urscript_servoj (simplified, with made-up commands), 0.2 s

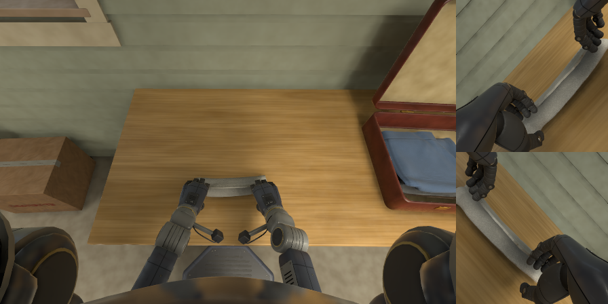R joints 19 -39 -20 104 14 -17 -38, 328 -97 846, 28 0 -96, 92 28 27, 31, tips 15 24 124, 21 70 125, 4 70 125, -12 71 122, -28 72 109. L joints 4 -36 -18 104 -26 -16 12, 328 93 850, 29 0 -96, -93 24 -28, 31, tips 14 -24 124, 21 -70 125, 4 -70 125, -13 -70 122, -28 -72 109. Torso joints 716. Base. Head 1 60. Camera 97 1 1561, 50 1 -87, 2 -100 0
right: servoj([0.3259, -0.6769, -0.3519, 1.8087, 0.2429, -0.2933, -0.6591])
right: rq_move(173)
right: set_thumb([0.015, 0.024, 0.124])
right: set_index([0.021, 0.070, 0.125])
right: set_middle([0.004, 0.070, 0.125])
right: set_ring([-0.012, 0.071, 0.122])
right: set_little([-0.028, 0.072, 0.109])
left: servoj([0.0630, -0.6323, -0.3117, 1.8105, -0.4481, -0.2864, 0.2057])
left: rq_move(173)
left: set_thumb([0.014, -0.024, 0.124])
left: set_index([0.021, -0.070, 0.125])
left: set_middle([0.004, -0.070, 0.125])
left: set_ring([-0.013, -0.070, 0.122])
left: set_little([-0.028, -0.072, 0.109])
set_torso([0.716])
set_base([0.000, 0.000, 0.0000])
set_head([0.0182, 1.0485])

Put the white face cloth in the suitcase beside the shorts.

right: servoj([0.3433, -0.6810, -0.3586, 1.8174, 0.2309, -0.3196, -0.6563])
right: rq_move(171)
right: set_ring([-0.012, 0.070, 0.122])
right: set_little([-0.028, 0.073, 0.109])
left: servoj([0.0465, -0.6249, -0.3119, 1.8222, -0.4304, -0.3313, 0.2027])
left: rq_move(172)
left: set_thumb([0.015, -0.024, 0.124])
left: set_index([0.021, -0.069, 0.125])
left: set_little([-0.027, -0.073, 0.109])
set_head([0.0198, 1.0463])
